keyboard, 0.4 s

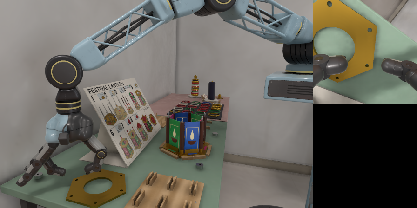R -224 305 505, 0 100 1, -98 0 -19, 47, tips 0 -37 158, 30 120 161, 0 34 160, -30 125 157. Camera 357, 0 21 98, 100 0 0

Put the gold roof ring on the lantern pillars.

> f24 w1
